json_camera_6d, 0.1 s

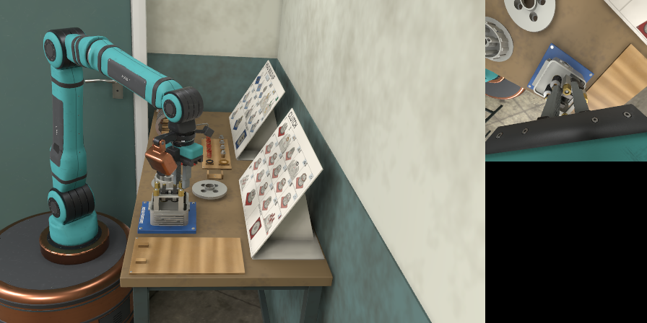R -168 55 1373, -7 90 44, 79 32 -52, 22. Camera 776, 7 -90 -44
{"arm": {"position": [-0.168, 0.055, 1.373], "rotation": [0.604, -0.313, 0.732, 0.794, 0.317, -0.519], "gripper": 0.022}}

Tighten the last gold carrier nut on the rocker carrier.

{"arm": {"position": [-0.169, 0.055, 1.374], "rotation": [0.005, -0.437, 0.900, 0.998, 0.061, 0.024], "gripper": 0.022}}
